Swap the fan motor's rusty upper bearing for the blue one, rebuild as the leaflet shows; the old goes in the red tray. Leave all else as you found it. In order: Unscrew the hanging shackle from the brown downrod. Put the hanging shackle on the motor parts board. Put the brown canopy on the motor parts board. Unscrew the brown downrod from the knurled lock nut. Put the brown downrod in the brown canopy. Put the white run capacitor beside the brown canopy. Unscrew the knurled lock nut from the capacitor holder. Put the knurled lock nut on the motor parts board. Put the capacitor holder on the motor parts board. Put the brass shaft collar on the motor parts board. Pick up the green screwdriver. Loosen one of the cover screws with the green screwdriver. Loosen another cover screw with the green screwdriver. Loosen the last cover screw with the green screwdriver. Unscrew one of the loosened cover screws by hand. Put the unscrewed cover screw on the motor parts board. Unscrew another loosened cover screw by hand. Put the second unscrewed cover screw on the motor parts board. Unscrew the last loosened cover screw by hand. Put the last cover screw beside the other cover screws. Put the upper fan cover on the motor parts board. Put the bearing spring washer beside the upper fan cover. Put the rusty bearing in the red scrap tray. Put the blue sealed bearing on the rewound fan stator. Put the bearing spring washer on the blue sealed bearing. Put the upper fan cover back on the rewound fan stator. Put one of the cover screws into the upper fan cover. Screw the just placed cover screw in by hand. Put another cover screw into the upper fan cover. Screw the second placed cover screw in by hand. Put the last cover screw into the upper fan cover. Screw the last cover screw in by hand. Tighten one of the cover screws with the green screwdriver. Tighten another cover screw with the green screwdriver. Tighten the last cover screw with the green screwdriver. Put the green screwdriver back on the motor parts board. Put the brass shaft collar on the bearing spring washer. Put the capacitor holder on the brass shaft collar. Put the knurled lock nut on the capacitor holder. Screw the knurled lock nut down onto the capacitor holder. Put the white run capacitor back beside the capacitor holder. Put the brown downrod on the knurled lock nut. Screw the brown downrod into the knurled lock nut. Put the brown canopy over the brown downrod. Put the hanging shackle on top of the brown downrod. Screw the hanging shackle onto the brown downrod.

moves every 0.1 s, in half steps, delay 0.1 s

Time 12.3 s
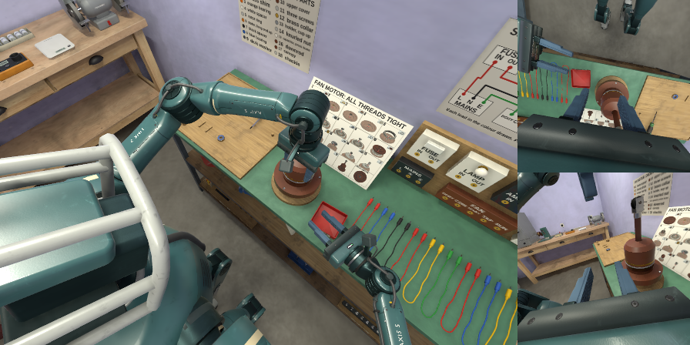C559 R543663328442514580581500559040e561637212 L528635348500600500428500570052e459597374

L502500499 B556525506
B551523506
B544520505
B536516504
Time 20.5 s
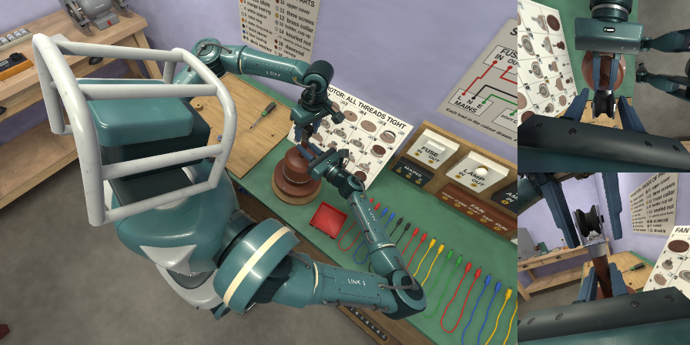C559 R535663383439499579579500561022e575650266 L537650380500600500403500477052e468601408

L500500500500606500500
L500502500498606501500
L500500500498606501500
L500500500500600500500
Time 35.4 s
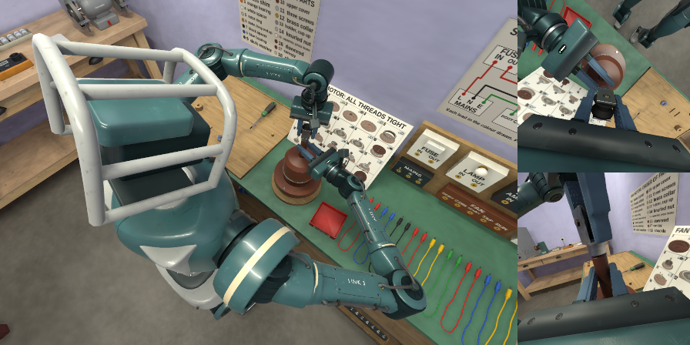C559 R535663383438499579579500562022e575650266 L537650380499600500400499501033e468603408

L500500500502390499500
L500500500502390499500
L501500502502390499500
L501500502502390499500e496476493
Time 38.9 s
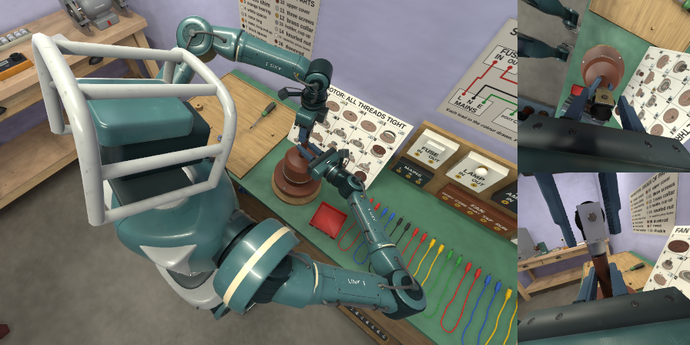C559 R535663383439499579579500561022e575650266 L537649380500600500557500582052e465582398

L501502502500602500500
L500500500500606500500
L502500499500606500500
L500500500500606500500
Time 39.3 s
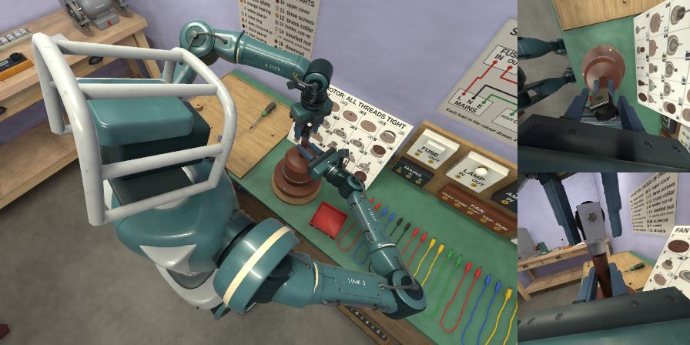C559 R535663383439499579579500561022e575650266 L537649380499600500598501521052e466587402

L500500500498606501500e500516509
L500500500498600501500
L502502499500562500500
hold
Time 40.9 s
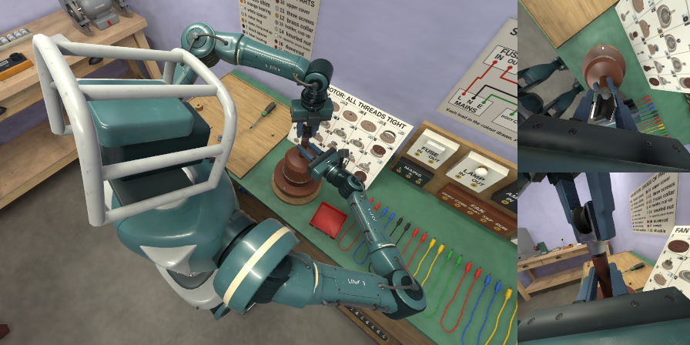C559 R535663383439499579579500561022e575650266 L537649380499600499597501525035e465586401

L501500502500396500500
L501498502500402500500
L501496502502436499500
L501496502502478499500
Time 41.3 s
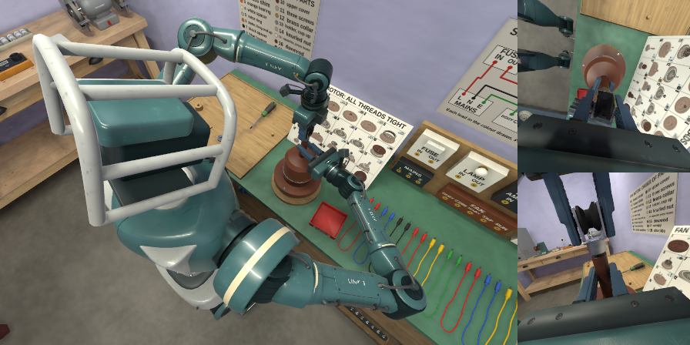C559 R535663383439500579579500561022e575650266 L537649380499600499556501583035e465582398

L501494502
hold
L501496502
hold
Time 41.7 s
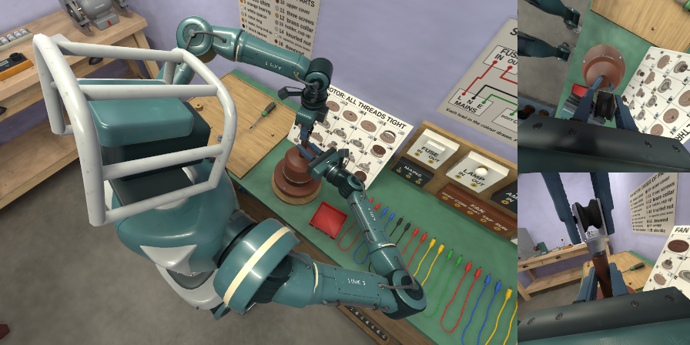C559 R535663383439499579579500561022e575650266 L537649380500600500553501585035e465582398

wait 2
L499502503
hold
L501504502500500500517
L501504502
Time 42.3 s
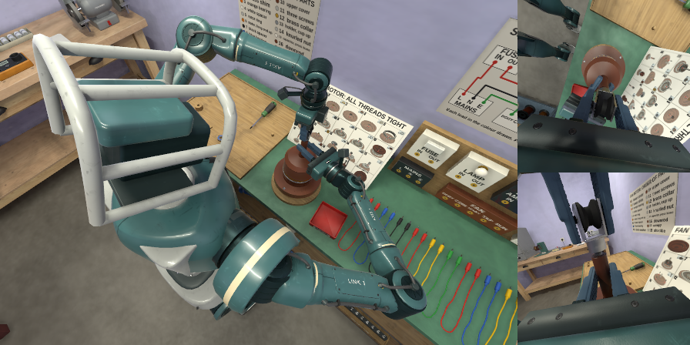C559 R535663383439500579579500561022e575650266 L537649380500600499553501585036e465582398

hold
hold
L500500500500508500500
L500500500500544500500
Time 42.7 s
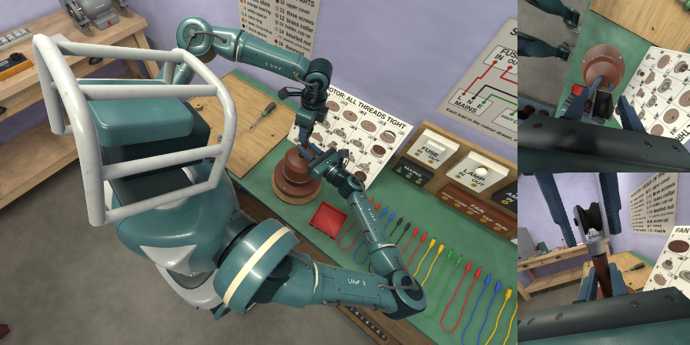C559 R535663383438499579579500562022e575650266 L537649380500600500554501584052e465582398

L500500500500584500500
L500500500500602500500
L500502500500606500500e502518512
L500502500500606500500
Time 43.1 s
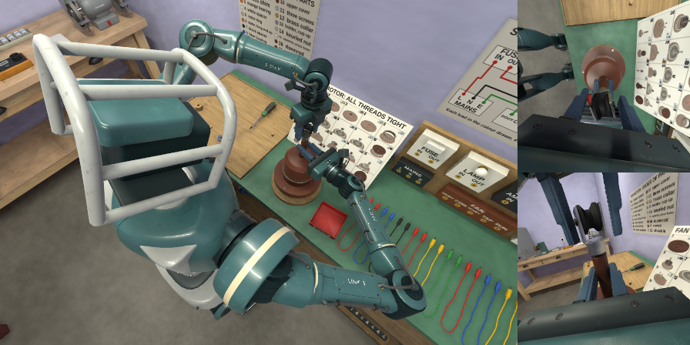C559 R535663383439499579579500561022e575650266 L537649380500600500598500521052e465586401

L500500500500606500500
L500500500500606500500
L500500500500598500500
L500500500500564500500
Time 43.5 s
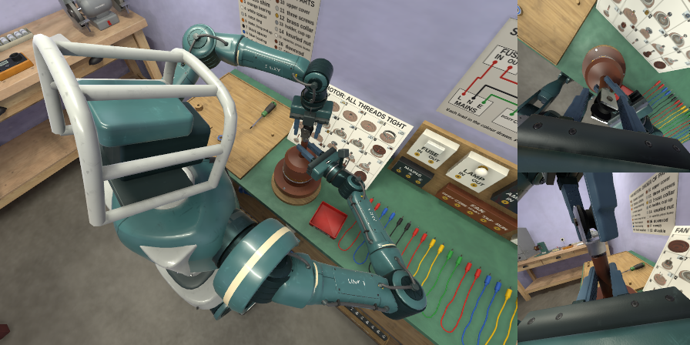C559 R535663383439499579579500561022e575650266 L537649380500600500587500451052e466591404

L500500500
hold
L501502497500500500473
hold
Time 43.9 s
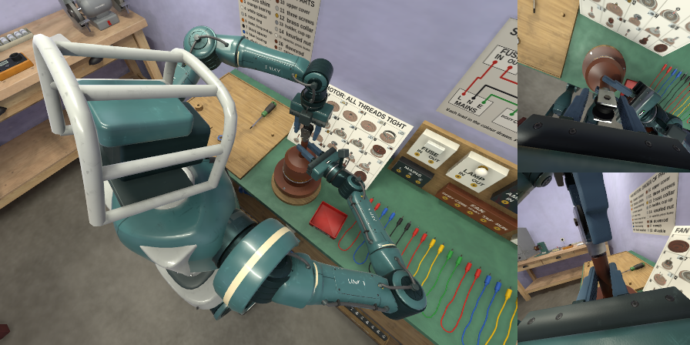C559 R535663383439499579579500561022e575650266 L537649380500600500585500447049e466591404

L500500500
hold
hold
hold
L500500500500492500500
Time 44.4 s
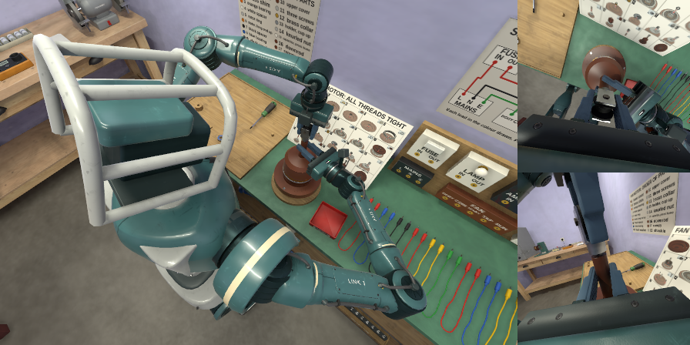C559 R535663383439500579579500561022e575650266 L537649380500600500585500447033e466591404

L500500500500456500490
L500500500500416500500
L500498500500398500500
L500498500500396500500
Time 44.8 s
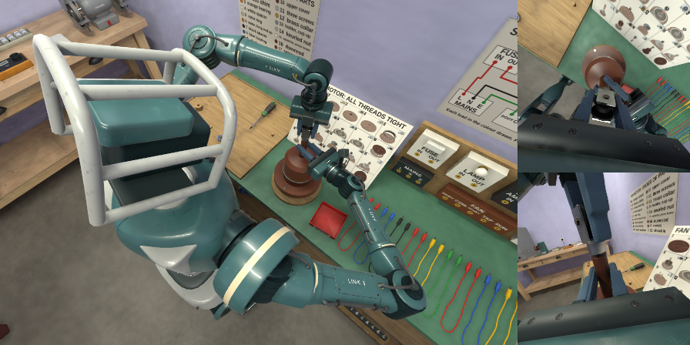C559 R535663383439499579579500561022e575650266 L537649380500600500600500495033e466589403

L501500502501394502500e499472480
L501500502501394502500
L501498502502392499500
L499498503502400499500
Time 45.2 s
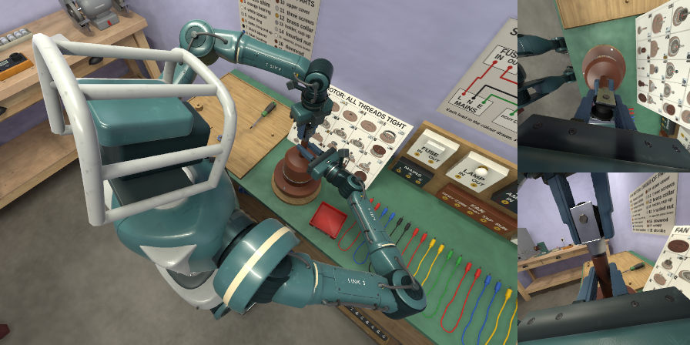C559 R535663383439499579579500561022e575650266 L537649380499600499574501567033e465583399

L499496503502438499500
hold
L501494502
L501494502500500500500
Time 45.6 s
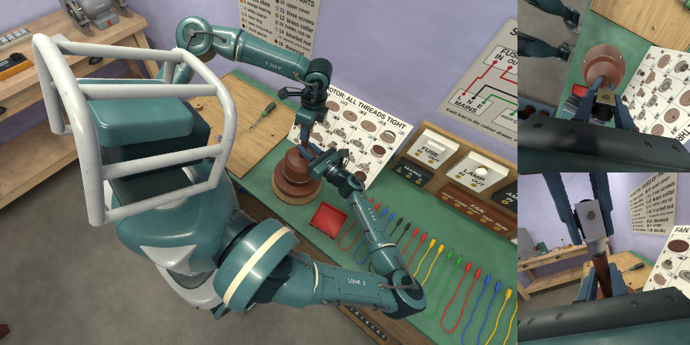C559 R535663383439500579579500561022e575650266 L537649380500600500553501585033e465581397

hold
hold
hold
L499488503
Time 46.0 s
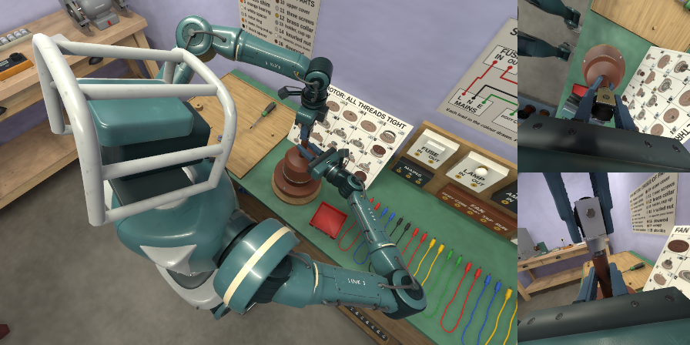C559 R535663383439500579579500561022e575650266 L537648380500600499553501585033e465581397

L499476503
L499468503
R500500500500500500528 L498472505500504500500
L485482524500518500500
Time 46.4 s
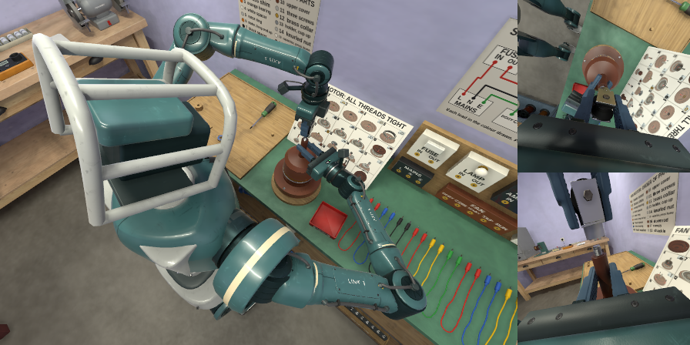C559 R535663383439499579579500561030e575650266 L536642381500600500555500584033e464579397

R502500499500500500540 L471494547500534500500
R511500487500500500540 L457500568500548500500
R522502473499500498540 L447500584501558502500
R529504462494498494540 L444498591501564502500
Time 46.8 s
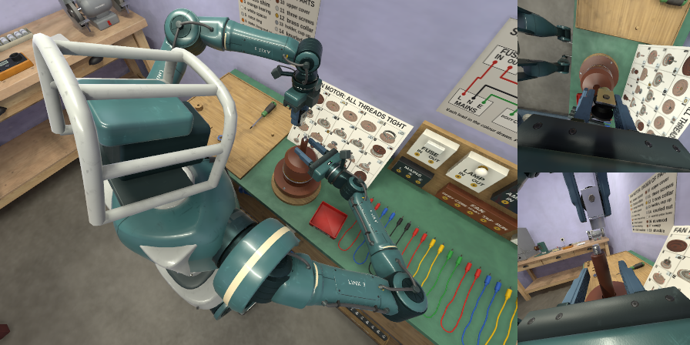C559 R538663380439500579579500561061e575649263 L528642394500600500578500563033e454581406

R534510457488496490540 L444500591500566500500
R528516467482494483540 L445504588500564500500
R521522480477494478500 L449510584500564500500
R518524486473492476500 L460536569500566500500
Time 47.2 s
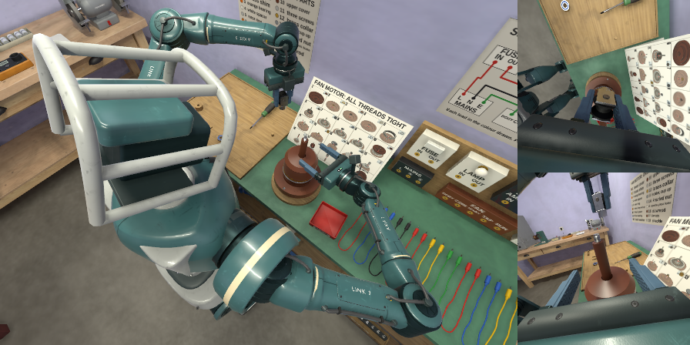C559 R544667373437520575576498565102e577641258 L515644415500600499599500513033e441587416

R518526486473492476500 L470564550501564502500
R518524486473492476500 L479586534501564502500
R519524485473492476500 L484596525500564500500
R518524483473492476500e508454519 L484602522500564500500e491548521
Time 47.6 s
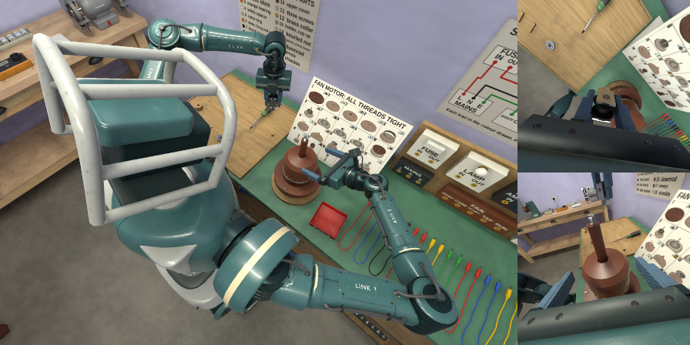C559 R547672370438542566572498569110e579632260 L511660422499600500596501472033e437597423

R517524484473492476500e506456520 L485600524499564498500e493548517
R519522485473492476500 L485604524499564498500e495552516
R519520485474494477500 L485602524500564500500
R516514487479494482500 L485600524500564500500
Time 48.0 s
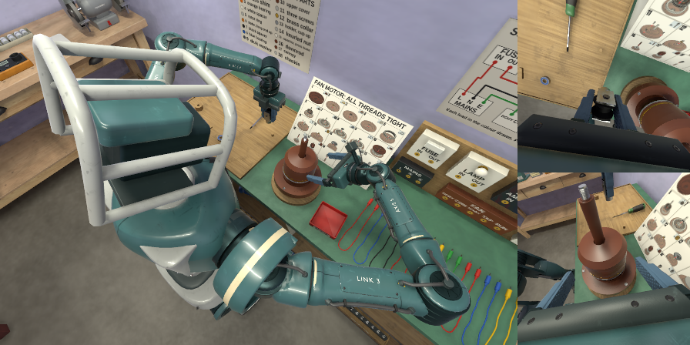C559 R552677366445566551568499573110e580623265 L508685428499600500568500427033e436608426

R510510490486496487500 L484602522500564500500
R504506495 L486602521499564498500
L487600523499562498500
L488594520502552499500
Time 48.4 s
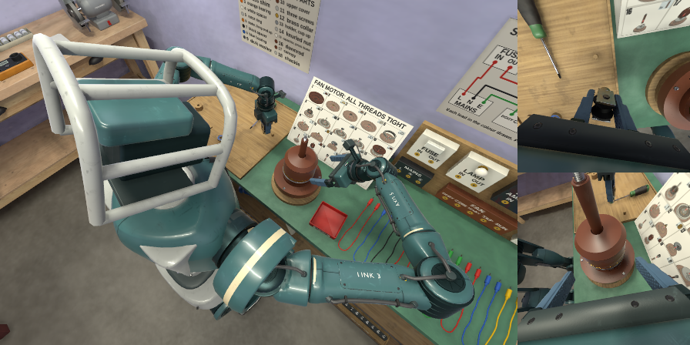C559 R553678366447570548567500574110e580622266 L505705432499600499533499406033e436621428

L491586514502540499500
L495570507500522500500
L499552503500508500500
L500530500
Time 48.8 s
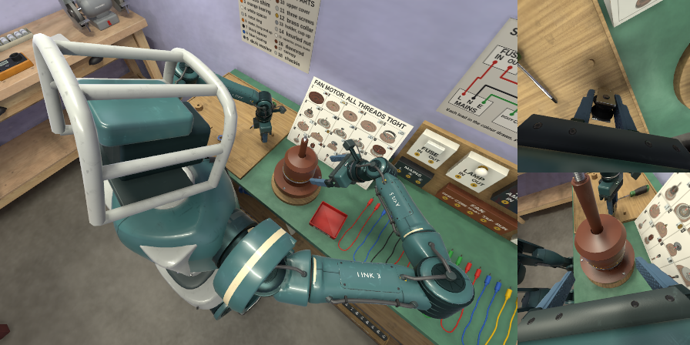C559 R553678366447570548567500574110e580622266 L504721434499600500515500401033e439630427

L500514500
hold
hold
hold
L500504500499500498519
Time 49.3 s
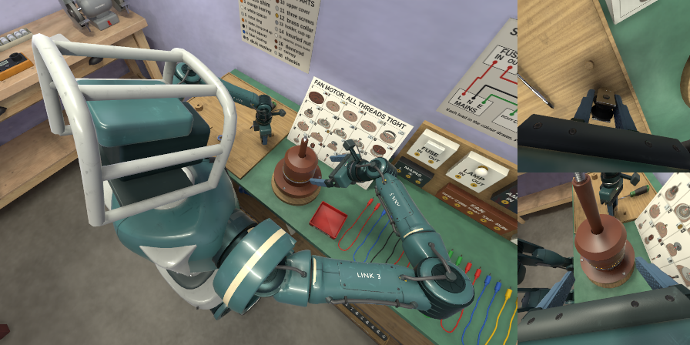C559 R553678366447570548567500574110e580622266 L504722434499600500515500401033e439631427

hold
L500502500500500500500
R500500500499500498500
hold
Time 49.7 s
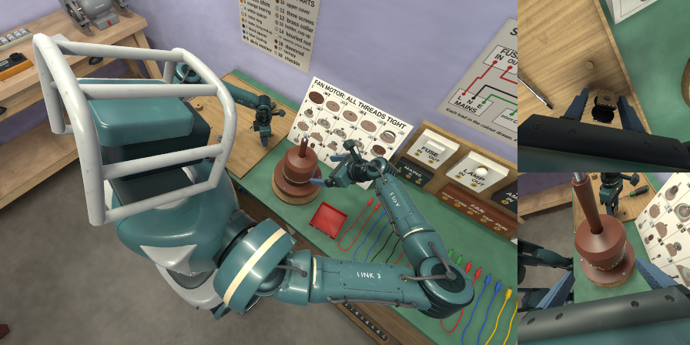C559 R553678366448571548567499574110e580621266 L504723434500600500514500401052e439631427

hold
L500490500
L500474500e495480503
L500452500e491468505
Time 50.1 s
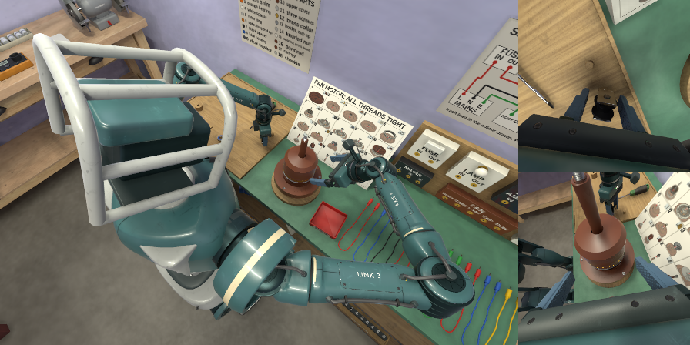C559 R553678366448571548567500574110e580621266 L504719434500600500514500401052e438629427

L500434500e485458506
L503436496499502498540
L504454491500506496540
L509470479501514488540
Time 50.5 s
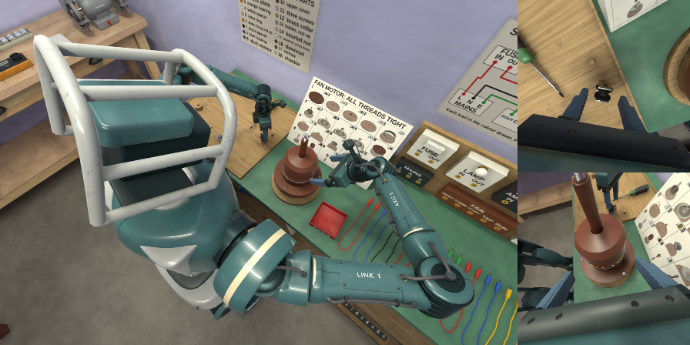C559 R553678366448571548567500574110e580621266 L504708433502600500512500401063e435622428

L518470466500524479540
L523464454499532473537
L525460448497534470500
L526460446495534469500
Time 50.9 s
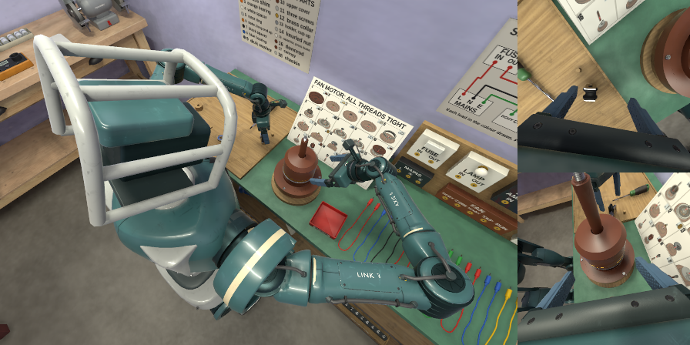C559 R553678366448571548567499574110e580621266 L509700425520598498491500400099e428620429

L527458445494536467500
L526458443492536468500
L524460442489534470500
L523460445487534471500
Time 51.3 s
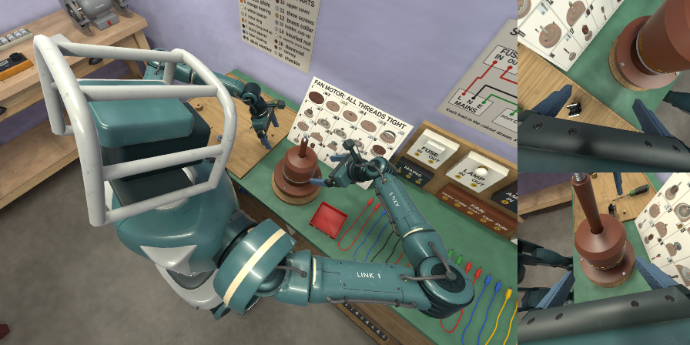C559 R553678366448571548567500574110e580621266 L515690411542589482462500407109e421621430

L523458445485536472500
L523456440483536473500
L521456441483534473500
L517462450483530477500e502520499
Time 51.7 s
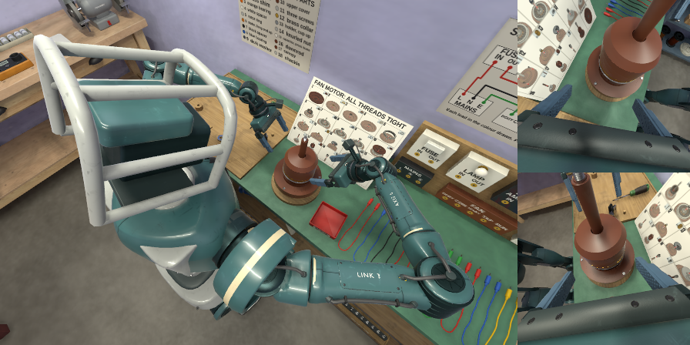C559 R553678366448571548567500574110e580621266 L519682400551578463441500419109e418626430

L511474465487522484500
L508484477493514490500
hold
L502498499497500499500
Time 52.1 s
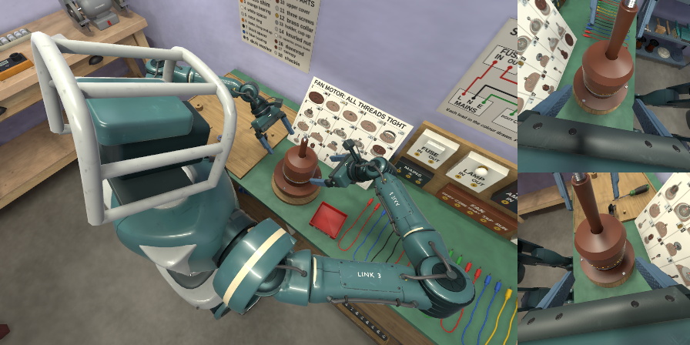C559 R553678366448571548567500574110e580621267 L521678395552571452433500426109e419628430

hold
hold
hold
R491512509 L509512491
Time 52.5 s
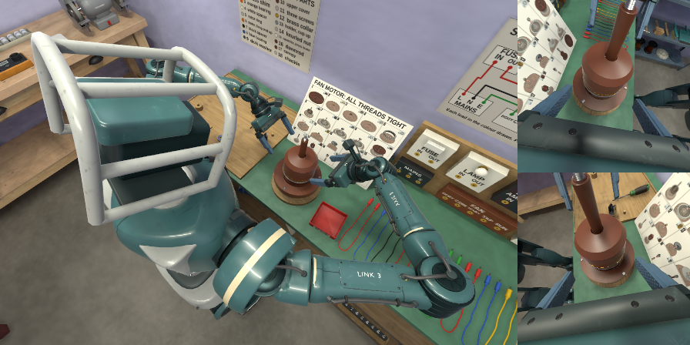C559 R553678366448571548567500574110e580621267 L521678395552571452433499426109e419628430

R481524519 L519526481
R472540528 L531540472
R469546532 L535546468502498499500
R475536525 L525534475
